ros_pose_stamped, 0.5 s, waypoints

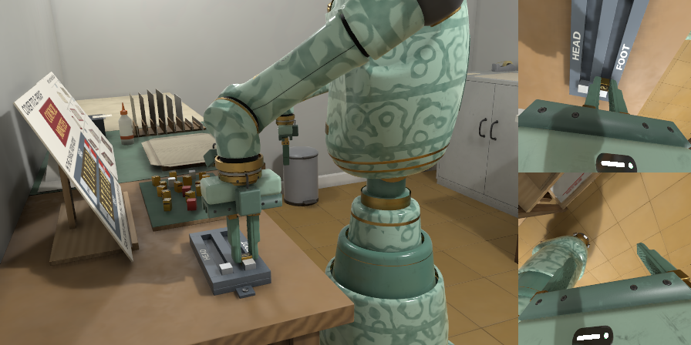R 250 -442 745, 0 1 -100, -1 -100 -1, 110. L 330 507 857, 0 0 -100, -94 -35 0, 16. Base. Camera 270 1151 1181, 5 -95 -29, -100 -3 -5
right_pose: {position: {x: 0.2502, y: -0.4424, z: 0.7450}, orientation: {x: -1.000, y: 0.003, z: 0.000, w: 0.005}}
right_gripper: {position: 0.1100}
left_pose: {position: {x: 0.3296, y: 0.5070, z: 0.8568}, orientation: {x: -0.823, y: 0.568, z: 0.000, w: 0.002}}
left_gripper: {position: 0.0158}
base: {forward: 0.0000, left: 0.0000, turn_left: 0.000}

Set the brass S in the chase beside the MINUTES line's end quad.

right_pose: {position: {x: 0.2502, y: -0.4426, z: 0.7448}, orientation: {x: -1.000, y: 0.003, z: 0.000, w: 0.005}}
left_pose: {position: {x: 0.3299, y: 0.5070, z: 0.8554}, orientation: {x: -0.823, y: 0.568, z: 0.000, w: 0.001}}
left_gripper: {position: 0.0258}
base: {forward: 0.0001, left: -0.0001, turn_left: 0.000}
